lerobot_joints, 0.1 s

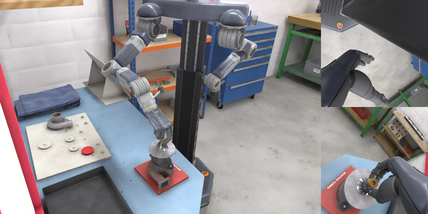R joints 20 55 -70 74 66 -63 -26, 529 20 202, 0 0 -100, 38 93 0, 16, tips 15 32 123, 24 63 124, 6 62 124, -10 40 62, -21 40 56. L joints -17 -63 -17 120 0 -103 0, -147 185 150, -91 39 -14, -2 29 96, 96, tips 15 12 123, 21 -106 124, 4 -106 125, -13 -107 122, -28 -104 102. Torso joints 675. Base. Camera 1377 268 869, -83 -25 -50, -31 95 3
{"right_j1.pos": 20.0, "right_j2.pos": 55.2, "right_j3.pos": -69.8, "right_j4.pos": 73.8, "right_j5.pos": 65.8, "right_j6.pos": -62.7, "right_j7.pos": -25.6, "right_grip.pos": 16, "right_thumb_x.pos": 14.7, "right_thumb_y.pos": 32.2, "right_thumb_z.pos": 123.2, "right_index_x.pos": 24.2, "right_index_y.pos": 63.4, "right_index_z.pos": 124.3, "right_middle_x.pos": 5.6, "right_middle_y.pos": 62.3, "right_middle_z.pos": 123.8, "right_ring_x.pos": -9.7, "right_ring_y.pos": 39.9, "right_ring_z.pos": 61.8, "right_little_x.pos": -20.9, "right_little_y.pos": 39.6, "right_little_z.pos": 56.1, "left_j1.pos": -17.1, "left_j2.pos": -62.5, "left_j3.pos": -17.1, "left_j4.pos": 119.8, "left_j5.pos": -0.5, "left_j6.pos": -103.0, "left_j7.pos": 0.2, "left_grip.pos": 100, "left_thumb_x.pos": 15.1, "left_thumb_y.pos": 12.0, "left_thumb_z.pos": 123.1, "left_index_x.pos": 21.1, "left_index_y.pos": -105.7, "left_index_z.pos": 124.2, "left_middle_x.pos": 4.0, "left_middle_y.pos": -106.2, "left_middle_z.pos": 125.3, "left_ring_x.pos": -12.5, "left_ring_y.pos": -106.9, "left_ring_z.pos": 121.5, "left_little_x.pos": -28.1, "left_little_y.pos": -104.4, "left_little_z.pos": 102.2, "t1.pos": 675.3, "forward.pos": 0.0, "left.pos": 0.0, "turn_left.pos": 0.0}

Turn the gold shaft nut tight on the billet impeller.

{"right_j1.pos": 20.6, "right_j2.pos": 51.1, "right_j3.pos": -71.1, "right_j4.pos": 82.6, "right_j5.pos": 43.8, "right_j6.pos": -63.2, "right_j7.pos": 7.3, "right_grip.pos": 1, "right_thumb_x.pos": 17.7, "right_thumb_y.pos": 53.2, "right_thumb_z.pos": 115.2, "right_index_x.pos": 21.2, "right_index_y.pos": 50.3, "right_index_z.pos": 120.3, "right_middle_x.pos": 5.6, "right_middle_y.pos": 51.3, "right_middle_z.pos": 119.8, "right_ring_x.pos": -9.7, "right_ring_y.pos": 39.9, "right_ring_z.pos": 58.8, "right_little_x.pos": -20.9, "right_little_y.pos": 39.6, "right_little_z.pos": 54.6, "left_j1.pos": -17.1, "left_j2.pos": -62.5, "left_j3.pos": -17.1, "left_j4.pos": 119.7, "left_j5.pos": -0.4, "left_j6.pos": -103.0, "left_j7.pos": 0.2, "left_grip.pos": 100, "left_thumb_x.pos": 15.1, "left_thumb_y.pos": 12.0, "left_thumb_z.pos": 123.1, "left_index_x.pos": 21.1, "left_index_y.pos": -105.7, "left_index_z.pos": 124.2, "left_middle_x.pos": 4.0, "left_middle_y.pos": -106.2, "left_middle_z.pos": 125.3, "left_ring_x.pos": -12.5, "left_ring_y.pos": -106.9, "left_ring_z.pos": 121.5, "left_little_x.pos": -28.1, "left_little_y.pos": -104.4, "left_little_z.pos": 102.2, "t1.pos": 675.7, "forward.pos": 0.1, "left.pos": 0.0, "turn_left.pos": 0.0}
